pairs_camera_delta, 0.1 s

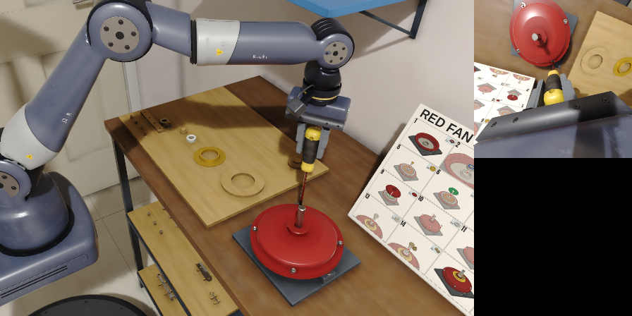R 148 -19 842, -3 78 62, -93 -26 27, 31. Base. Camera 715, 3 -78 -62

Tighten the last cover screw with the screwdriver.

position x=+0 y=+1 z=+1 rotation rx=+0.1 ry=+0.4 rz=+0.4 grip=-10 | base forward=+0 left=+0 turn_left=+0.0
